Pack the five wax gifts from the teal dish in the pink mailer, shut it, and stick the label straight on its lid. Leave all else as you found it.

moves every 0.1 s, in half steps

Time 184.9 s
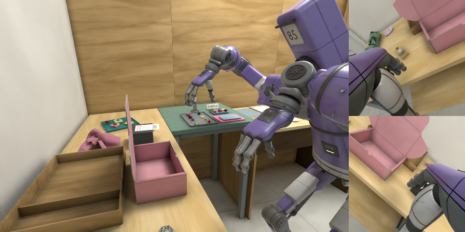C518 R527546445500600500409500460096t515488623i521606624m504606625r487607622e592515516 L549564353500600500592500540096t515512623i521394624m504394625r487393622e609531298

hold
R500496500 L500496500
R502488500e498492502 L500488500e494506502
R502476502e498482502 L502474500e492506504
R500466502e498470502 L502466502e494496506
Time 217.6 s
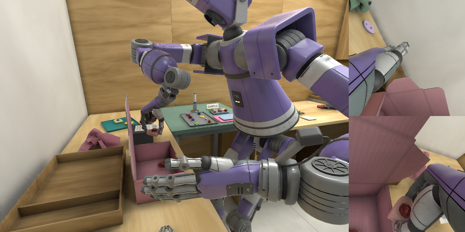C518 R477565408499600500409499540030t515516624i515576626m506545563r490542556e464491457 L505542331446482582582468547030t555396575i527357597m504346602r482355597e617540337

R545504386498520498500e545526386
R543508390498518498500e546552405
R533530410500514500500e542580426
R524552435500510500500e539592450
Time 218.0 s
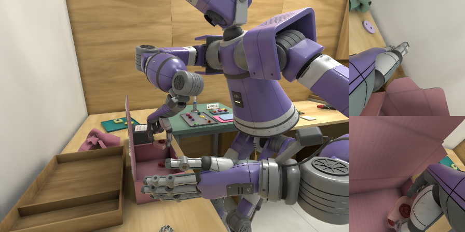C518 R485567387500600500415500552030t515516624i515576626m506545563r490542556e473501437 L505542331446482582582468547030t555396575i527357597m504346602r482355597e617540337

R512572467498506500500e527594478
R503578490e518590501
R498582502e517588511
R498578502500500502500e521580513
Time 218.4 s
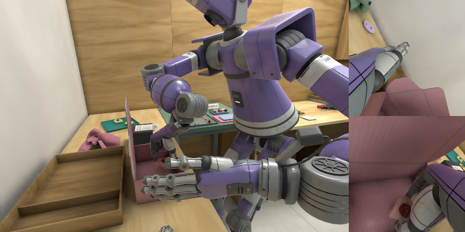C518 R487582382501600500416501554030t515516624i515576626m506545563r490542556e479519435 L505542331446482582582468547030t555396575i527357597m504346602r482355597e617540337

R500566502e519568511
R500544500e515550511
R498522500e508528508
hold
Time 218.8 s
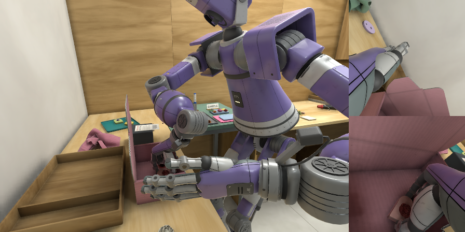C518 R487592382500600500416500555030t515516624i515576626m506545563r490542556e482530436 L505542331446482582582468547030t555396575i527357597m504346602r482355597e617540337

hold
hold
Rt501506499i501494499
Rt500501500i501500500
Rt500499500i500501500
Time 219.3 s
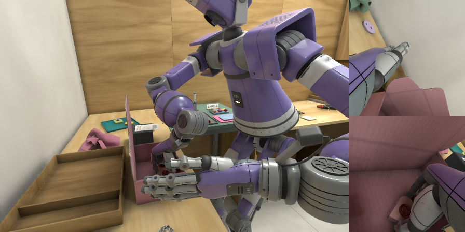C518 R487592382500600500416500555031t515514624i515576625m506545563r490542556e482530436 L505542331446482582582468547030t555396575i527357597m504346602r482355597e617540337

Rt500499500i500502500
Rt500498500i500503500
Rt500498500i500504500
Rt500496500i500508500m500499504r500499504
Rt500497500i500508500m500499507r500499505
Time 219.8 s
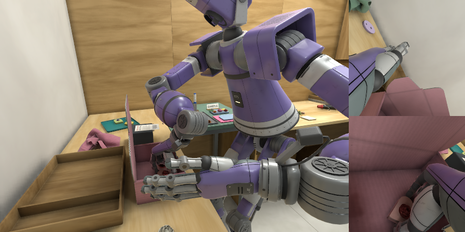C518 R487592382500600500416500554037t515510624i515581625m507544566r490541558e482530436 L505542331446482582582468547030t555396575i527357597m504346602r482355597e617540337

Ri500507500m500499507r500498506
Rm500500506r500499505
R500482500m500500504r500500504
R500446500t500501500i500499500m500500503r500500503e482456495
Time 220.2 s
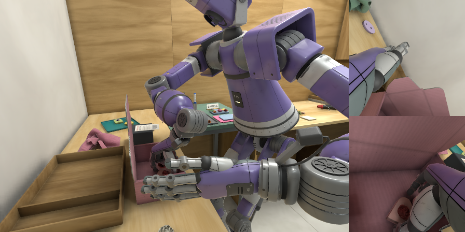C518 R487590383500600500416500554041t515509624i515586625m506544573r490540565e482530436 L505542331446482582582468547030t555396575i527357597m504346602r482355597e617540337

R500416500t500506500i500495500m500500501e473420488
R500406500t500510500i500490500m500500498r500500498e475404488
R497410512500498500500t500501500i500498500m499500500r500500501e474412502
R488416531500494500500t500496500i500502500m500500501r500500501e467416522
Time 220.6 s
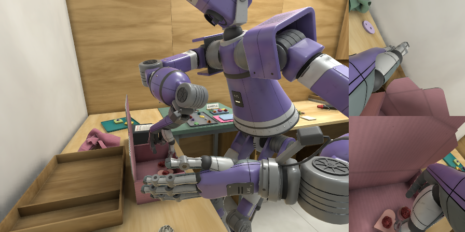C518 R486571384499600499415500553032t515515624i515580625m506544573r490540565e476513435 L505542331446482582582468547030t555396575i527357597m504346602r482355597e617540338

R476438559500488498500e455414549
R467466584500484498500e454410569
R462486600502484500500e457412584
R459496608502482500500e462434596
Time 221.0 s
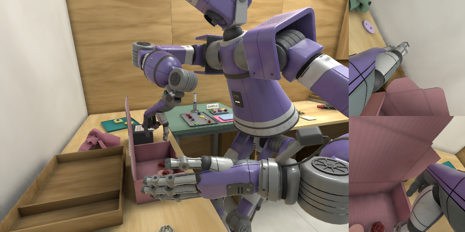C518 R480565401499600499410500544038t515511624i515583625m506544574r490540566e467495448 L505542331446482582582468547030t555396575i527357597m504346602r482355597e617540337

R460498606502484498500e468462606
R456498606502486498500e471476618
R450498599500488500500e483482617
R440498595500490500500e493484622
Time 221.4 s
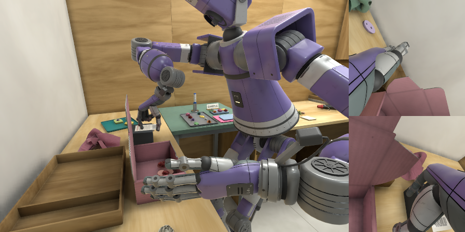C518 R470565423500600499406500534038t515510624i515583625m506544574r490540566e461489471 L505542331446482582582468547030t555396575i527357597m504346602r482355597e617540338

R429496588500492500500e502488626
R421500579e511504621
R415500575
R417504577502502500500
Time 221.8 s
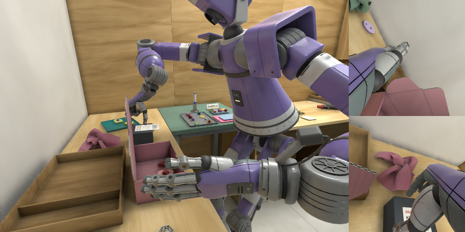C518 R454564439501600499405501532038t515510624i515583625m506544574r490540566e463488497 L505542331446482582582468547030t555396575i527357597m504346602r482355597e617539338

R423504582502506500500
R427502588500506502500e535504590
R436504590500506502500e541516593
R446506597500506502500e549530593
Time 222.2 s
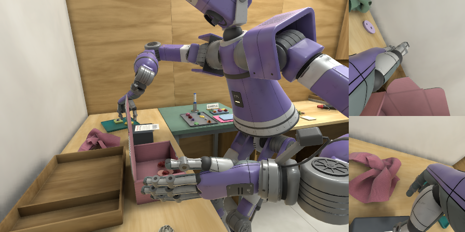C518 R439565457500600500407500536038t515510624i515583625m506544574r490540566e470490517 L505542331446482582582468547030t555396575i527357597m504346602r482355597e617540338

R456506602500508500500e553526585
R463510608500508500500e559518582
R467510608500508500500e565524578
R471510610500508502500
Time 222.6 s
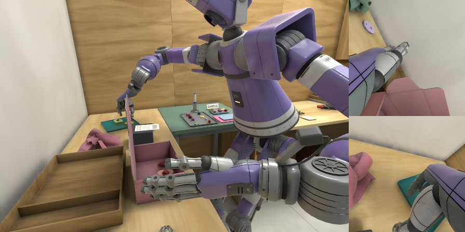C518 R432567480501600499409501541038t515510624i515583625m506544574r490540566e482495534 L505542331446482582582468547030t555396575i527357597m504346602r482355597e617540337

R471510608500510502500
R472510606500510500500
R471510608500510500500
R471510608502510500500
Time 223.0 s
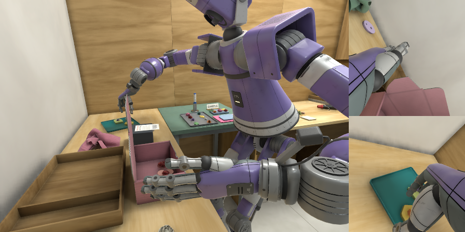C518 R426569502501600499412501547038t515510624i515583625m506544574r490540566e495499545 L505542331446482582582468547030t555396575i527357597m504346602r482355597e617540337

R471512612502510502500
R471512610500510502500
R471510608500508500500
R472510606500508500500
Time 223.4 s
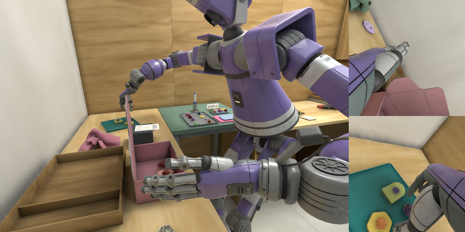C518 R420572525501600500415501552038t515510624i515583625m506544574r490540566e503501549 L505542331446482582582468547030t555396575i527357597m504346602r482355597e617540337

R474524597500508502500
R480550573500508502500
R487554547
R495532520502502500500
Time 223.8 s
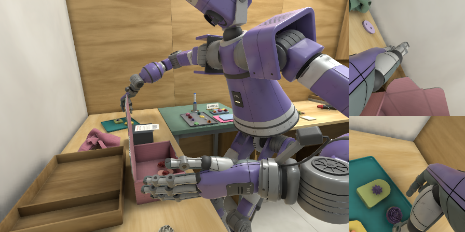C518 R416580538500600499417501556038t515510624i515583625m506544574r490540566e502501549 L505542331446482582582468547030t555396575i527357597m504346602r482355597e617540337

hold
hold
hold
hold
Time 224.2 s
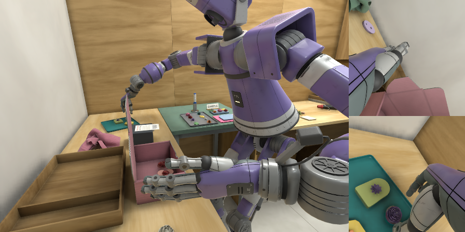C518 R416580538500600500417500556038t515510624i515583625m506544574r490540566e502501549 L505542331446482582582468547030t555396575i527357597m504346602r482355597e617540337

R498522498t500503500i500497500
R498544498t500508500i500493500m500500498r500500498
R500552498t500503500i500498500m499500500r499500500
R500540500t500499500i500501500r500500501
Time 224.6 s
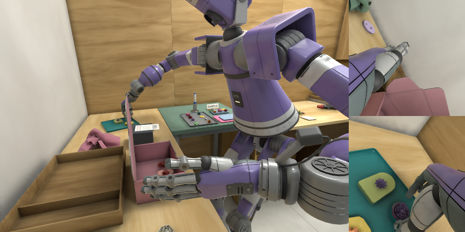C518 R416588538500600500417500556031t515515624i515579625m506544574r490540565e499502547 L505542331446482582582468547030t555396575i527357597m504346602r482355597e617540337

R500534500t500497500m500500501r500500501
R500526500
R500516500
hold
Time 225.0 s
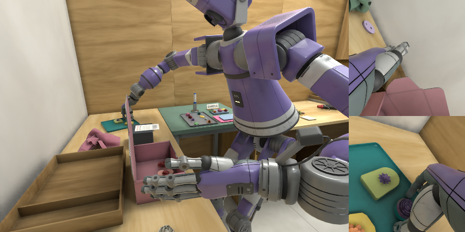C518 R416592538500600500417500556034t515513624i515580625m506544574r490540566e496503545 L505542331446482582582468547030t555396575i527357597m504346602r482355597e617540337

hold
Ri500501500
Rt500504500i500498500
Rt500509500i500492500
Rt500512500i500488500
Rt500512500i500488500
Rt500512500i500489500
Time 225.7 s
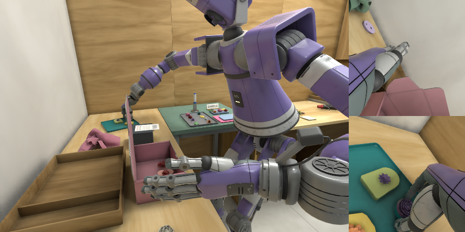C518 R416592538500600500417500556024t515519625i515573626m506544574r490540566e496503545 L505542331446482582582468547030t555396575i527357597m504346602r482355597e617540337

Rt501504499i501495499
Rt501509498i501490498m500500498r500500498
Rt501512497i502486497m500500497r500500497
Rm500500497r500500497
